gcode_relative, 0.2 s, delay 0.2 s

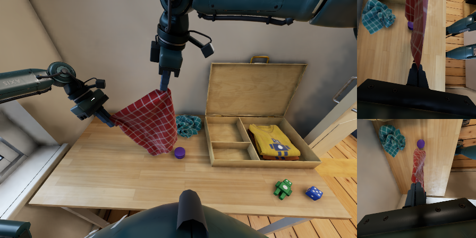R 470 75 1129, 16 24 -96, -97 -14 -20, 1. L 461 288 968, -5 -47 -88, -99 11 0, 2. Base. Head 4 42. Camera 113 6 1320, 74 5 -67, 7 -100 0

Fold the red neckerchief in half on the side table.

T1 G91 G1 X-5.7 Y1.1 Z-4.9 A-0.3 B0.8 C1.6 S0.0
T2 G91 G1 X-3.5 Y11.6 Z15.8 A3.5 B-0.3 C0.9 S0.0
